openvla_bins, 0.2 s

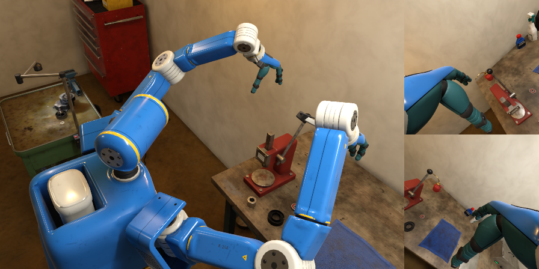R 359 72 894, -1 76 65, 85 -33 41, 96, tips 15 -12 123, 21 106 124, 4 106 125. L 229 -174 1218, -1 76 65, -85 33 -41, 96, tips 15 12 123, 21 -106 124, 4 -106 125. Base. Camera 1254, 1 -76 -64

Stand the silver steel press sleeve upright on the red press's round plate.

128 128 128 128 128 128 255 128 128 128 128 128 128 128 128 128 128 128 128 128 128 128 255 128 128 128 128 128 128 128 128 128 124 111 136
